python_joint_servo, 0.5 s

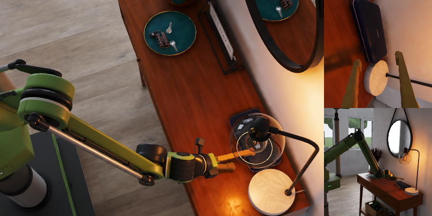R joints -63 54 152 33 43 47, 376 856 89, -1 83 -56, 0 56 83, 96. Torso joints 342. Camera 818 521 1697, -40 8 -91, 32 94 -6
arm.servo_j([-1.097, 0.951, 2.646, 0.585, 0.743, 0.822])
arm.gripper.move(0.096)
torso.move(0.342)

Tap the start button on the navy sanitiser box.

arm.servo_j([-1.103, 0.973, 2.644, 0.567, 0.742, 0.839])
